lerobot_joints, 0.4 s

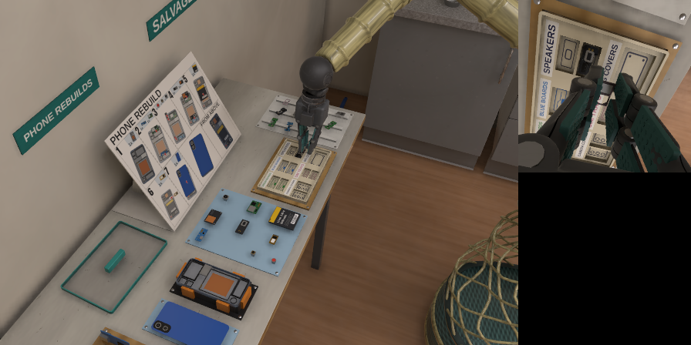R joints 121 19 53 89 -56 -64 -24, 804 0 917, 2 7 -100, -98 21 0, 15. Torso joints 521. Base. Camera 719 1119 1904, 14 -70 -70, -98 -20 0
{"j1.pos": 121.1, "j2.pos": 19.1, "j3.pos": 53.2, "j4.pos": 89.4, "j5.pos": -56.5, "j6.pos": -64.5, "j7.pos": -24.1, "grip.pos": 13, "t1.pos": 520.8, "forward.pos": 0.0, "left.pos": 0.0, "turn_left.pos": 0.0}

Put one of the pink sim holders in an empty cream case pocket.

{"j1.pos": 119.6, "j2.pos": 12.0, "j3.pos": 53.1, "j4.pos": 86.2, "j5.pos": -55.9, "j6.pos": -65.6, "j7.pos": -20.7, "grip.pos": 10, "t1.pos": 520.4, "forward.pos": -0.1, "left.pos": 0.0, "turn_left.pos": 0.0}
